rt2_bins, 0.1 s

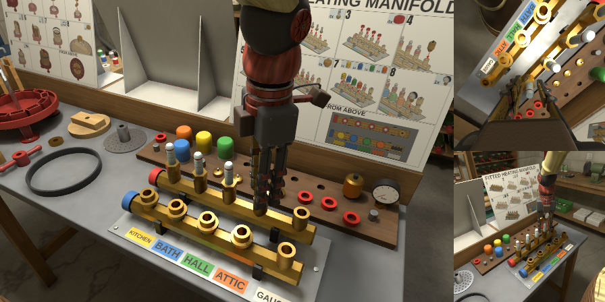R 458 -311 961, 0 0 -100, 87 49 0, 36. Base. Camera 86 -332 1322, 78 17 -60, 21 -98 -2

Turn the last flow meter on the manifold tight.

0 128 128 128 127 127 129 220 128 128 128
